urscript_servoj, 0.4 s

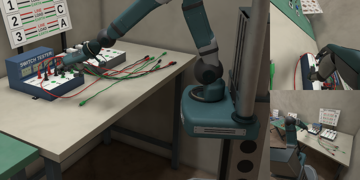R joints 2 12 120 -6 -25, 622 -16 106, 31 -27 -91, 92 32 23, 19, tips 17 23 106, 17 71 108, 6 43 74. Torso joints 477. Base. Camera 203 1272 667, 10 -90 -43, -99 -11 -1
servoj([0.0276, 0.2078, 2.0937, -0.0971, -0.4418])
rq_move(205)
set_thumb([0.017, 0.023, 0.106])
set_index([0.017, 0.071, 0.108])
set_middle([0.006, 0.043, 0.074])
set_torso([0.477])
set_base([0.000, 0.000, 0.0000])

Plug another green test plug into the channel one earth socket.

servoj([0.0240, 0.1755, 2.1239, 0.0230, -0.1649])
rq_move(206)
set_middle([0.006, 0.044, 0.074])
set_base([0.000, 0.000, 0.0003])
